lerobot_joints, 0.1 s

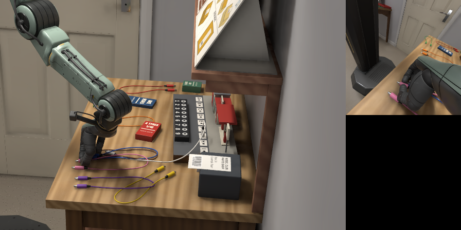R joints 45 24 44 10 -101 -135, 345 -259 -2, -27 -12 -96, -8 99 -10, 0, tips 22 41 128, 25 65 130, 8 52 82, -13 49 73. Torso joints 829. Camera 402 -1720 866, 12 89 -44, 99 -11 5
{"j1.pos": 44.8, "j2.pos": 24.0, "j3.pos": 43.7, "j4.pos": 10.0, "j5.pos": -100.8, "j6.pos": -134.7, "grip.pos": 0, "thumb_x.pos": 22.1, "thumb_y.pos": 41.2, "thumb_z.pos": 128.4, "index_x.pos": 24.9, "index_y.pos": 65.3, "index_z.pos": 130.2, "middle_x.pos": 8.4, "middle_y.pos": 52.4, "middle_z.pos": 81.6, "ring_x.pos": -13.1, "ring_y.pos": 48.6, "ring_z.pos": 73.1, "t1.pos": 829.5}

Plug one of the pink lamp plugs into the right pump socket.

{"j1.pos": 44.8, "j2.pos": 24.1, "j3.pos": 43.5, "j4.pos": 10.0, "j5.pos": -100.6, "j6.pos": -134.7, "grip.pos": 0, "thumb_x.pos": 22.1, "thumb_y.pos": 43.5, "thumb_z.pos": 128.1, "index_x.pos": 24.9, "index_y.pos": 63.5, "index_z.pos": 129.0, "middle_x.pos": 8.4, "middle_y.pos": 53.1, "middle_z.pos": 81.0, "ring_x.pos": -13.1, "ring_y.pos": 49.4, "ring_z.pos": 72.7, "t1.pos": 829.4}
